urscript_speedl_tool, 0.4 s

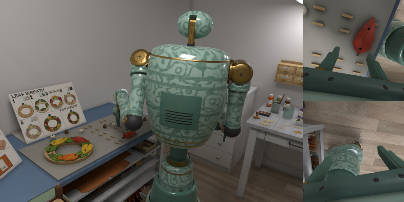R 467 741 1420, 0 100 0, 97 0 -25, 110. L -141 653 1340, 5 100 8, 81 0 -59, 65. Base. Camera 1530, 2 33 94, 100 -6 0

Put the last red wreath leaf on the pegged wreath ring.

speedl(in_tool([0.000, 0.000, 0.000, 0.00, 0.00, 0.00]), a=5) # right
rq_move(0) # right
speedl(in_tool([0.047, 0.049, 0.067, 0.01, 0.05, 0.20]), a=5) # left
rq_move(104) # left
set_base([0.000, 0.000, 0.000])
